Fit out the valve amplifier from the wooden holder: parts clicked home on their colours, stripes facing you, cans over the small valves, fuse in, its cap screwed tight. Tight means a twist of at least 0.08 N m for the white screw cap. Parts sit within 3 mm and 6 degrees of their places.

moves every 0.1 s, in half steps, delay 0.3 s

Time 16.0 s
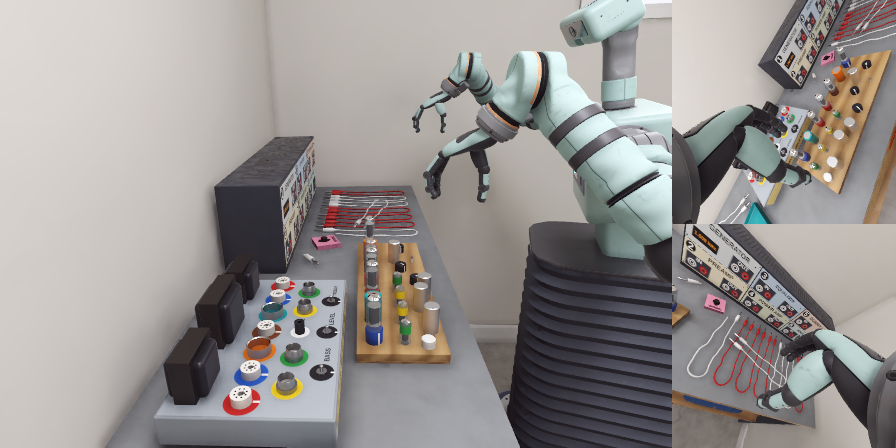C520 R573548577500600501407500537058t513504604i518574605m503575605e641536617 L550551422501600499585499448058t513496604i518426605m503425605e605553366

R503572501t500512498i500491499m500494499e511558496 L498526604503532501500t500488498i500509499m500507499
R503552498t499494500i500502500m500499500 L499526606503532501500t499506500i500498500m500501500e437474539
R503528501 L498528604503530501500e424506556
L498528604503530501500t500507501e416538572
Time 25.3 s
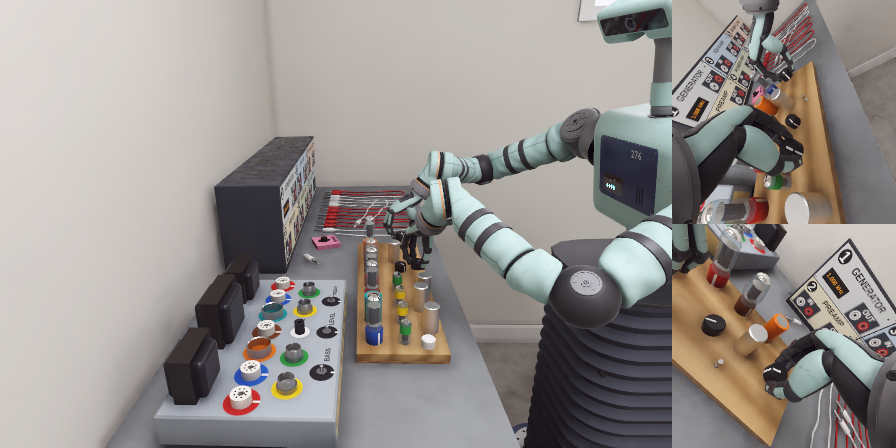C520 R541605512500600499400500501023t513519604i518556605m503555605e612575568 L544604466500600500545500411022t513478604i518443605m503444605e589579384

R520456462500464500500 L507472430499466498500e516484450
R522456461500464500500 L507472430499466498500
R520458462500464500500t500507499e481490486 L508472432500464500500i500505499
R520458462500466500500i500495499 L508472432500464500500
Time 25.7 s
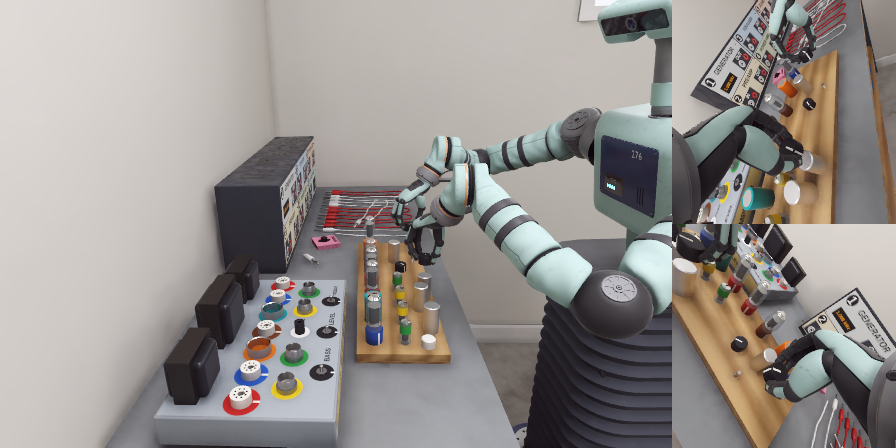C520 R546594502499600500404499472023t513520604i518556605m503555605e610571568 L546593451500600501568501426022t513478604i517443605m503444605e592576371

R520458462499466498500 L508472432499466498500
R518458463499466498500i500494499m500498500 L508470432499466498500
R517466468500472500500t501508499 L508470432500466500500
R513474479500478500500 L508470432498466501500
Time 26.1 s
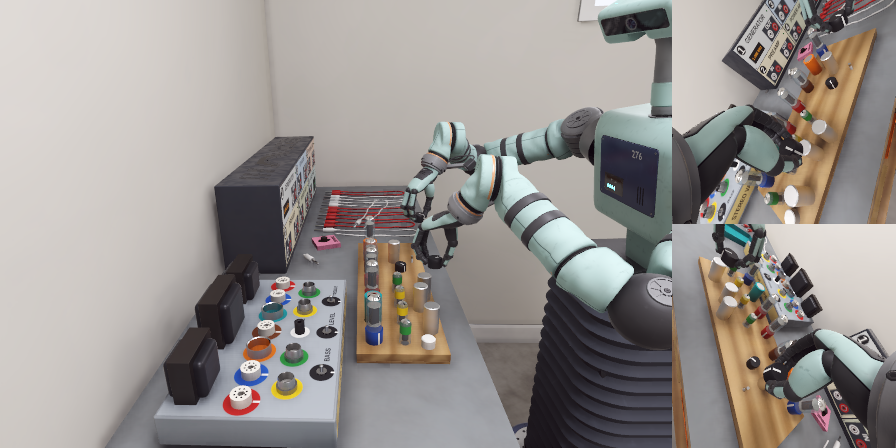C520 R550585494499600500415499447022t513520604i518556605m503554604e606567565 L547588435500600501585501447022t513478604i517443605m503444605e596571360

R508486489500468500500 L508472432497466499500t500495499i500504499m500501500
R503494498500456500500 L508474436499466498500t500494499i500505499m500502500e523470467
R501498502500450500500 L506478449500472500500t500495499i500504499
R501498502500454500500e493514483 L505482463500480500500t500494499i500505499
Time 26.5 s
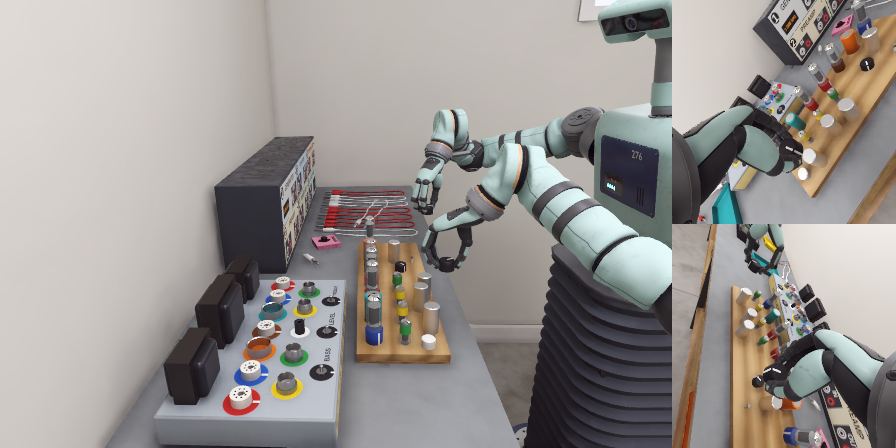C520 R553578487500600500429500430022t513520604i518555606m503554605e602563563 L549582420500600501596501471022t513478604i518443605m503444605e601562349

R503496501500472500500 L503488480i500504499
hold
Lt500494499
R503498501500500500500
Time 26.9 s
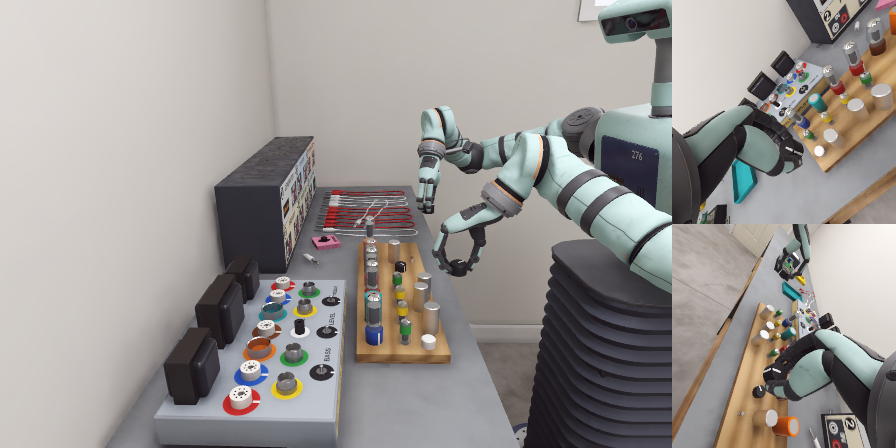C520 R553577486500600500457500410022t513520604i518555606m503554605e601565560 L550578408500600501600500492022t513478604i518444605m503444605e606556343

hold
hold
B506505500
B517512500
B528520500
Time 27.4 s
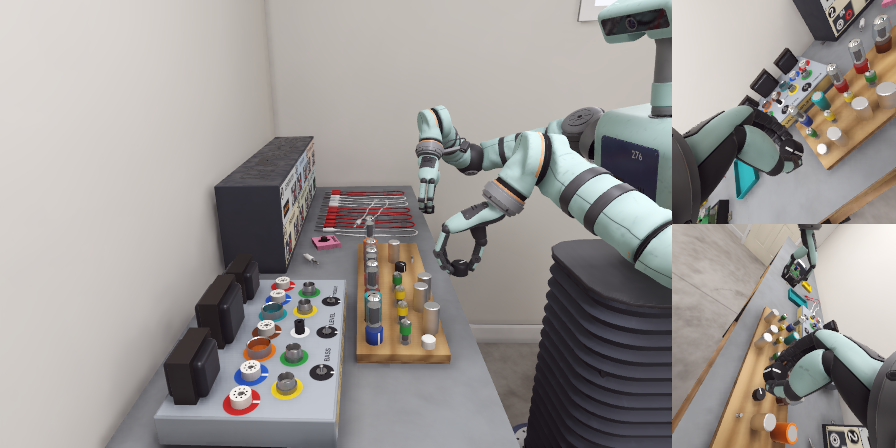C520 R554577486500600500461500408022t513520604i518555606m503554605e601566560 L550577407500600501600500493022t513478604i518444605m503444605e606556342

B538526500
B544531500
L498500497 B548533500
B547533500
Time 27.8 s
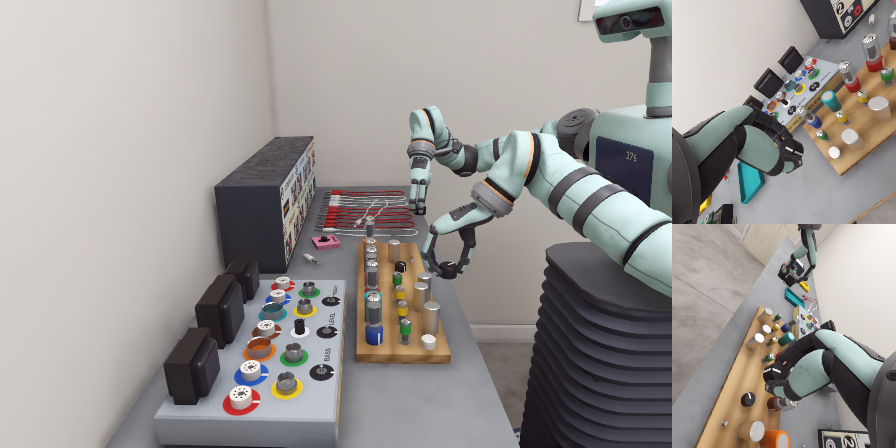C520 R545577481500600499461499408022t513520604i518555606m503554605e593566555 L541576402500600500600500493022t513478604i518444605m503444605e599556338

B544531500
B538527500
B529520500
R506496506498500501500 B518513500
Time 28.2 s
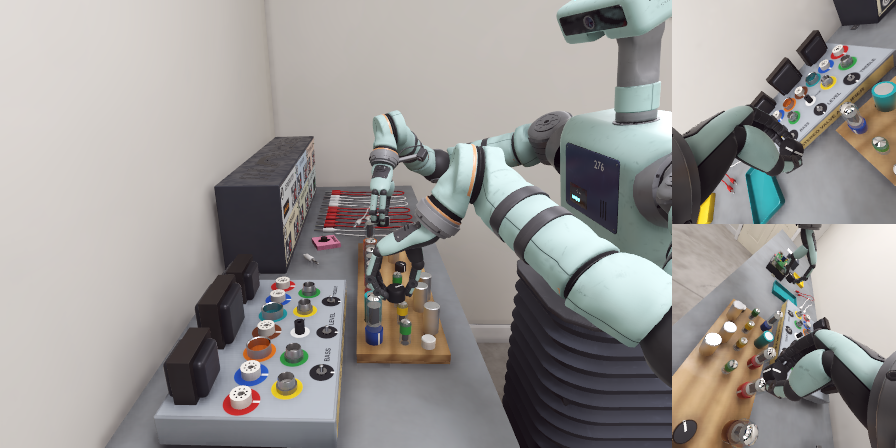C520 R522577467500600500461500408022t513520604i518555606m503554605e572566542 L518578388500600501600500493022t513478604i518444605m503444605e578556325

L508492507498498501500
hold
hold
hold
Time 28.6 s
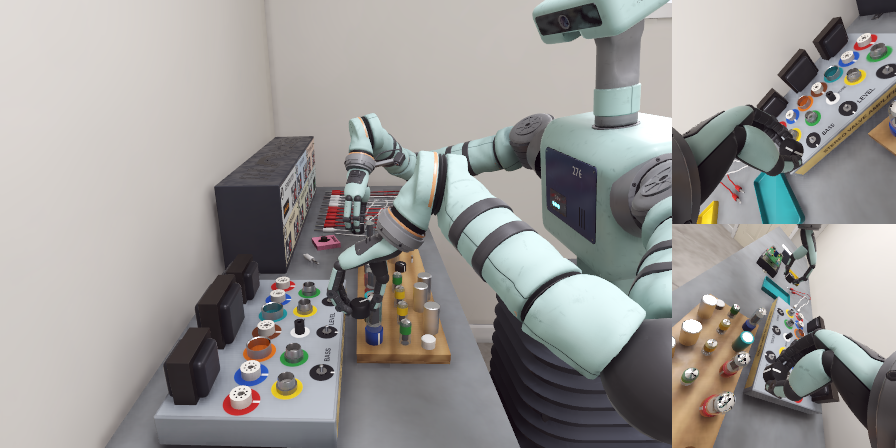C520 R510578459500600500461500408022t513520604i518555606m503554605e559566534 L507578380500600501600500493022t513478604i518444605m503444605e565555316

hold
R495500496
hold
hold
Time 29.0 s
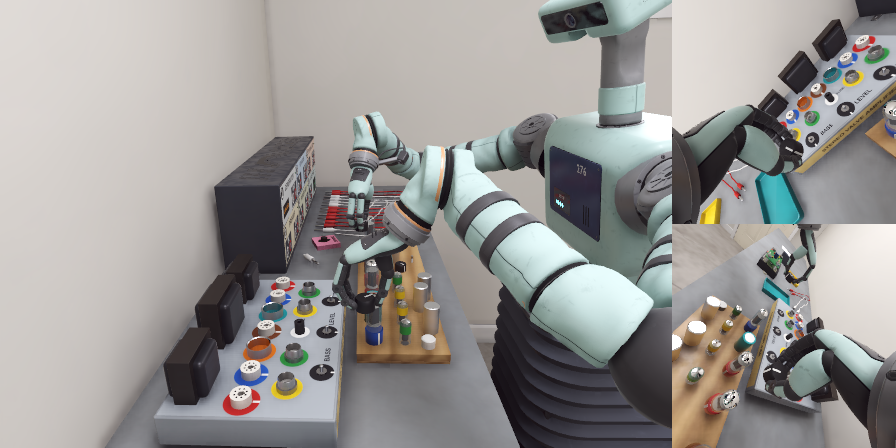C520 R512577460500600499461499408022t513520604i518555606m503554605e559566533 L508577381500600500600500494022t513478604i518444605m503444605e564555316

L506494503
hold
R498500497 L500500500500502500500
R488510479500502500500 L491508500500510500500
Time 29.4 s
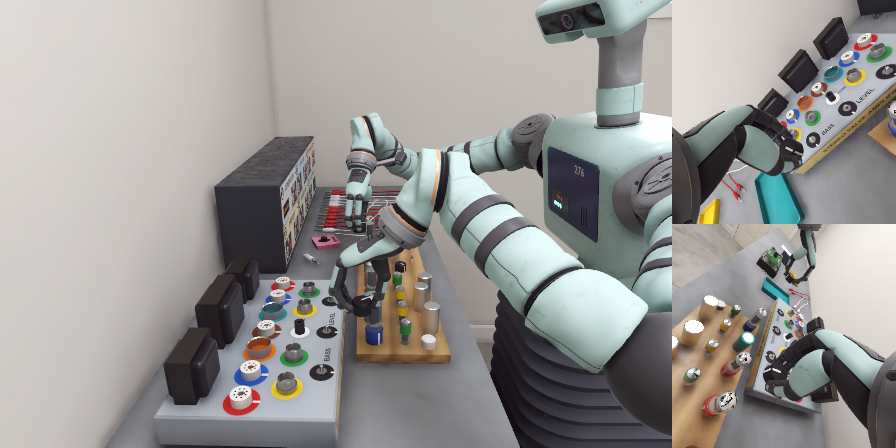C520 R511577460500600499461499408022t513520604i518555606m503554605e559566533 L508577381500600500600500494022t513478604i518444605m503444605e564556316

R477520462 L483514503500518500500
R467530445500504500500 L475520505500526500500
R460536433500506500500 L471528505500530500500
R457538430501506502500 L471530505499532503500
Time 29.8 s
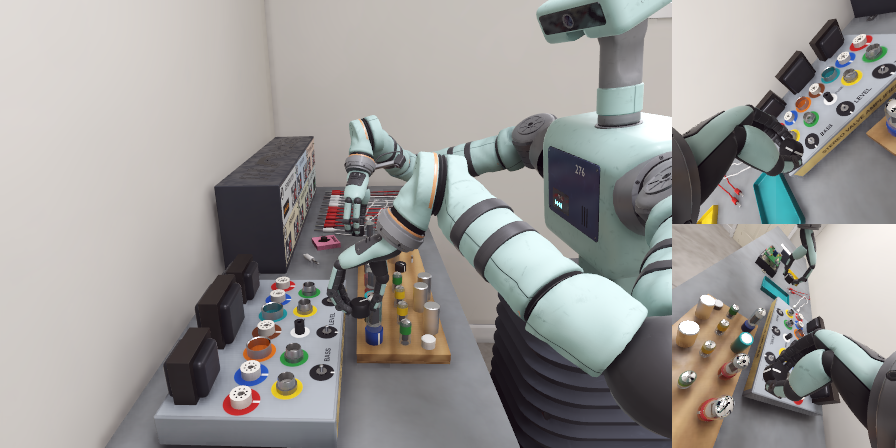C520 R510579457500600499460500408022t513520604i518555606m503554605e558567531 L506579381500600500599500489022t513478604i518444605m503444605e564557316

R459538434499506503500 L471528505499534503500t501493499i499505499m501503499
R467544445499506503500 L471528505501534502500
R478548460 L472528507501532502500t501492498
R488546479 L474536507498528501500
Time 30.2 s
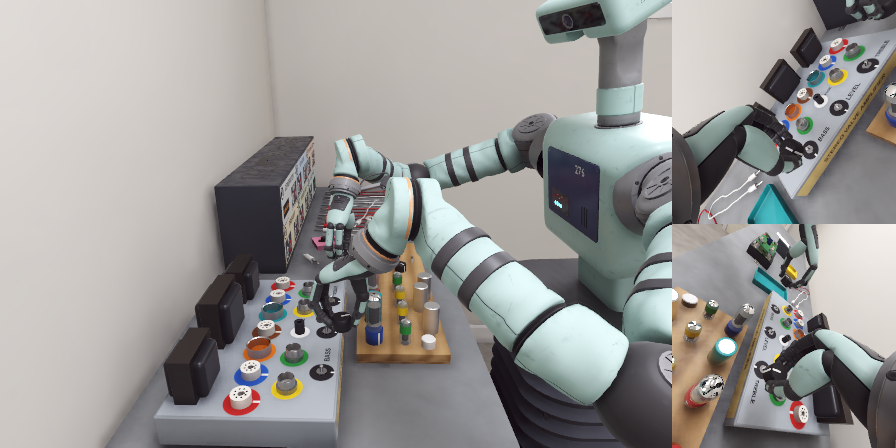C520 R500588442501600500457500410022t513520604i518555606m503554605e552570518 L499585382500600500594500466022t513478604i518444605m503444605e565564318

R499536494e509528483 L481542506498522501500
R503518501 L491542505500512500500i500506499
L499536503e507530512
R504498503 L503520501t500494499i500505499
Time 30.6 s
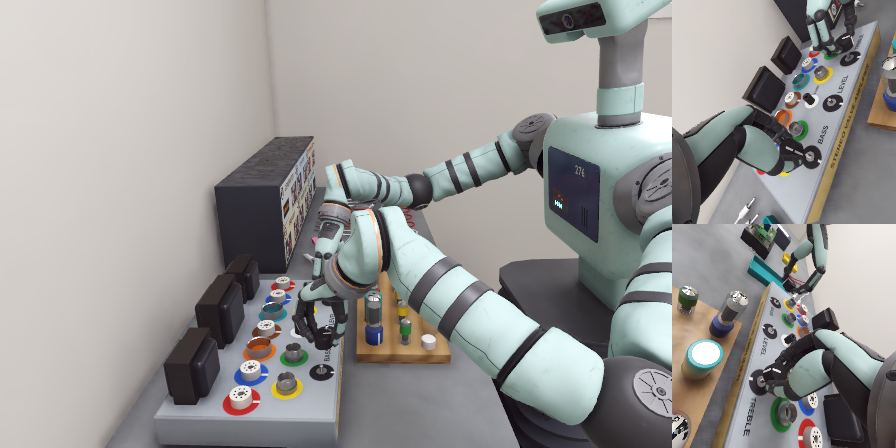C520 R496598435500600500455500411022t513520604i518555606m503554605e551574509 L493594383500600500584500445022t513478604i517444605m504444605e564571322

L503504501499500503500t500495499i500504499m500502499
L503496501
hold
hold
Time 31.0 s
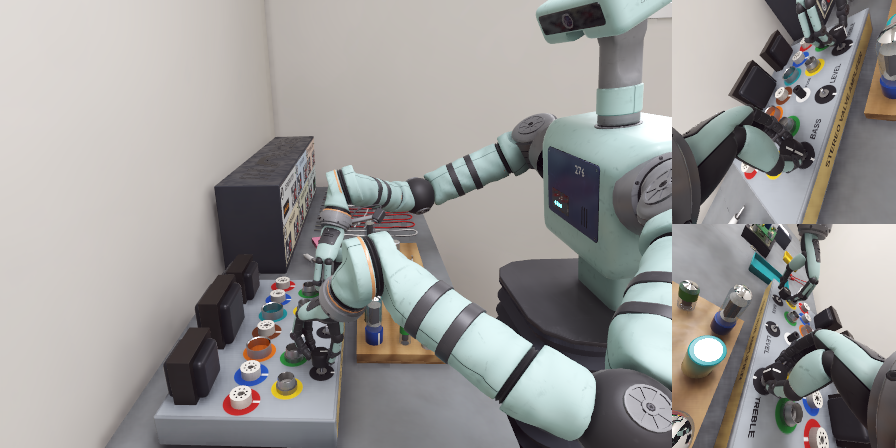C520 R496600435500600500455500411022t513520604i518555606m503554605e552577508 L492601383500600500582500442022t513478604i518444606m504444605e565576324

hold
R502496503 L504496503
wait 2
R502498503
R502506503 L501504502500502500500
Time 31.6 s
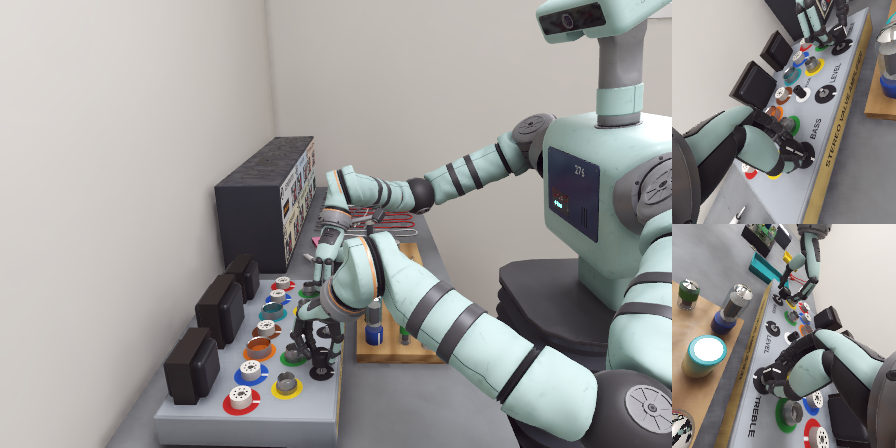C520 R496600435500600500455500411022t513520604i518555606m503554605e552577508 L492600383500600500582500442022t513479604i518444605m504444605e565576324

R499512503 L501512502
R499516503 L501514502
R501514502 L501512502
R503506501 L503508501
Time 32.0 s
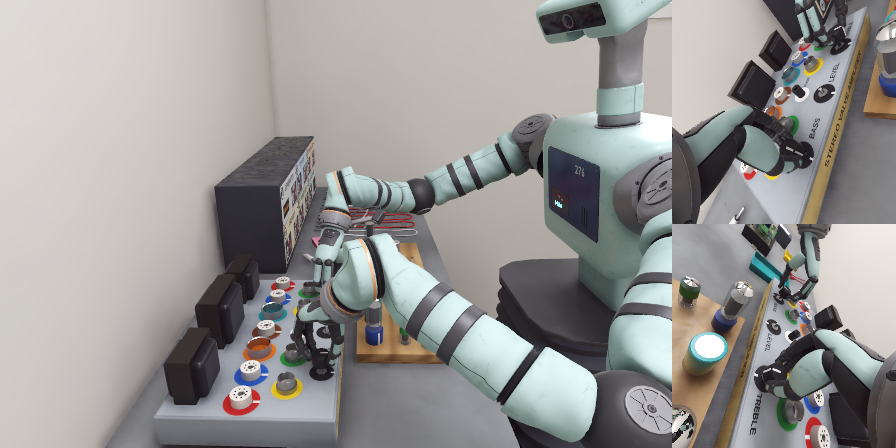C520 R496601435500600500455500411022t513520604i518555606m503554605e552577508 L492601383500600500581500442022t513479604i518444605m504444605e565577324

R503500501
L503498501499500498500
Lt501493499
Lt501494499
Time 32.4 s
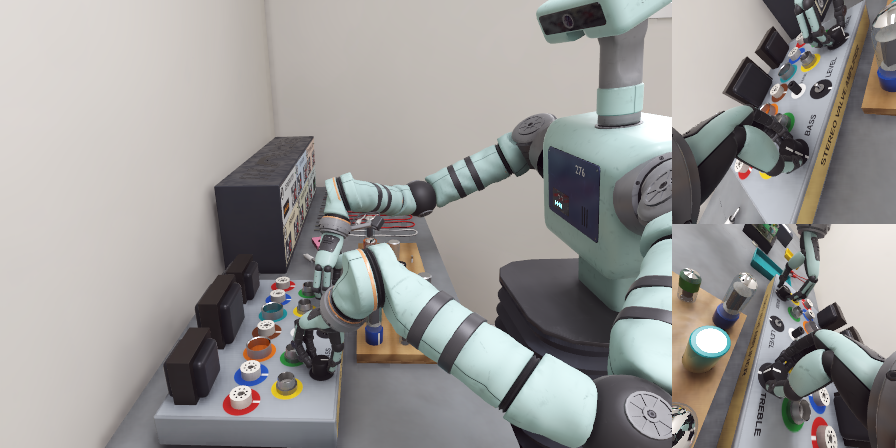C520 R495604435500600500455500411022t513520604i518555606m503554605e553579508 L492604383500600500581500442022t513479604i518444605m504444605e566578325

Rt501506499i499496499m500499500 Lt500495499i500503499m500501499
Rt500502500i500498500 L501498502t500499500i500501500m500501500
Rt500499500i500501500m500501500 Lt500501500i500499500m500499500
Rt500499500i500501500 Lt500501500
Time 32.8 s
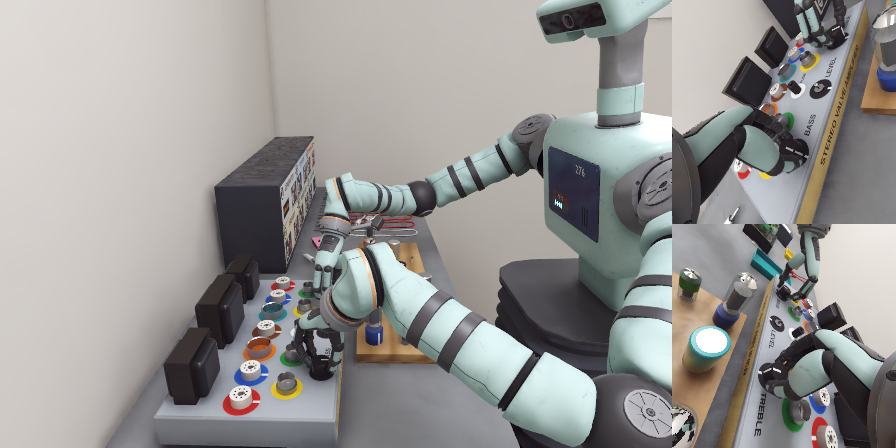C520 R495604435500600500455500411022t513520604i518555606m503554605e553579508 L492604383500600500581500442022t513479605i518444605m504444605e566578325

Rt500498500i500502500m500502500 Lt500502500i500498500m500498500
Rt500498500i500503500m500503500 Lt500502500i500497500m500497500
Rt500495500i500507500m500507500 Lt500505500i500493500m500494500
Rt500496500m500508500 Lm500494500
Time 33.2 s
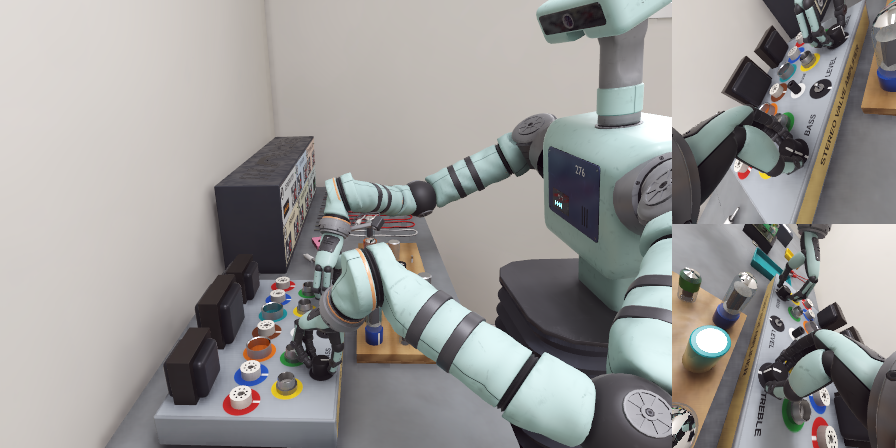C520 R495604435500600500455500411025t512519605i518557606m503555605e553579508 L492604383500600500581499442025t513481605i518443605m504444605e566578325

hold
Rt500499500
hold
hold
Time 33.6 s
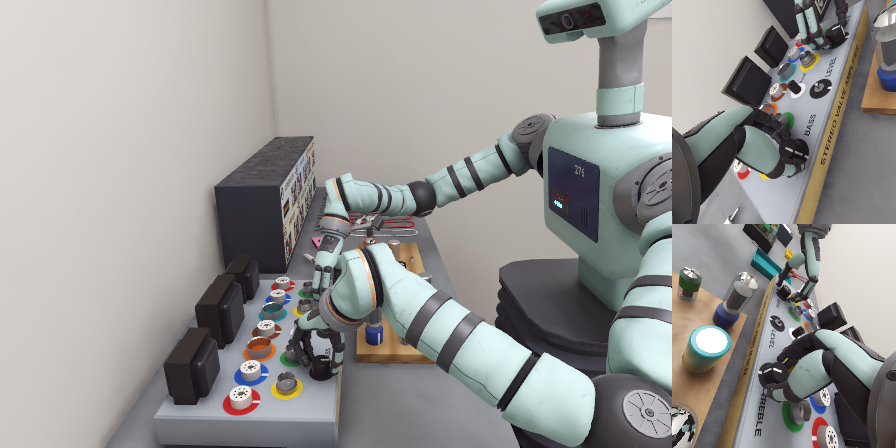C520 R495604435500600500455500411036t512515605i518563606m503563605e553579508 L492604383500600500581500442035t513485605i518437605m504437605e566578325

L503494501
R504486503 L503484501
R504474503 L503474501
R505472504 L504472503
R505476504 L505474502
R505486504 L504484500
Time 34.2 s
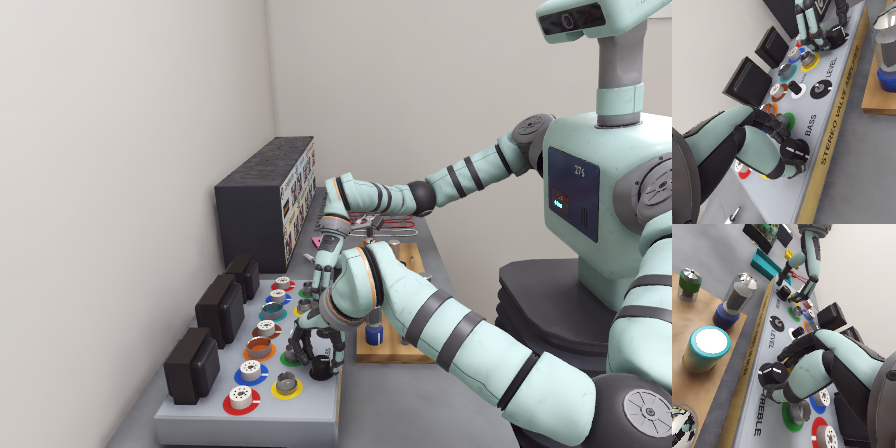C520 R495603435500600500455500411037t512514605i518564606m503564605e553578508 L492603383500600500581499442037t513485605i518436605m504436605e565577324

hold
L503496501
hold
Rt501504500i500495500m500497500 Lt500496500i500503500m500502500
